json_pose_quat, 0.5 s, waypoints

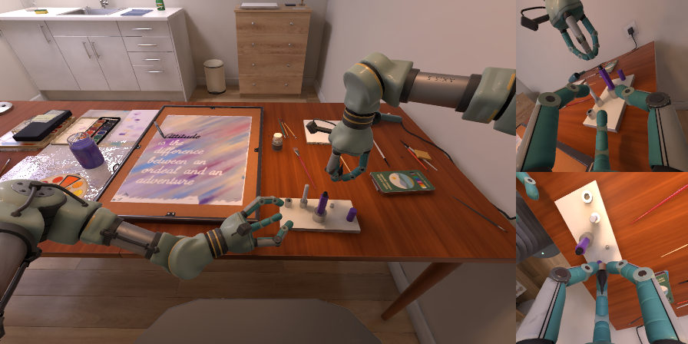R 542 -207 909, 0 0 -100, 58 -82 0, 13, tips 0 -14 146, 13 8 146, -12 7 147. L 459 -56 849, 45 -89 0, -89 -45 0, 44, tips 0 30 147, 26 -15 147, -26 -15 146. Base. Head 0 42. Camera 110 0 1310, 74 0 -67, 0 -100 0
{"right": {"position": [0.542, -0.207, 0.909], "rotation": [0.000, -0.953, -0.304, 0.000], "gripper": 0.013, "thumb": [0.000, -0.014, 0.146], "index": [0.013, 0.008, 0.146], "middle": [-0.012, 0.007, 0.147]}, "left": {"position": [0.459, -0.056, 0.849], "rotation": [0.371, 0.603, -0.370, 0.602], "gripper": 0.044, "thumb": [0.000, 0.030, 0.147], "index": [0.026, -0.015, 0.147], "middle": [-0.026, -0.015, 0.146]}, "base": [0.000, 0.000, 0.000], "head": [0.000, 0.732]}

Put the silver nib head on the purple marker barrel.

{"right": {"position": [0.515, -0.174, 0.907], "rotation": [0.000, -0.685, -0.728, 0.000], "gripper": 0.000, "thumb": [0.000, 0.003, 0.137], "index": [-0.007, -0.003, 0.134], "middle": [0.008, -0.006, 0.133]}, "left": {"thumb": [0.000, 0.031, 0.147], "middle": [-0.026, -0.016, 0.147]}}
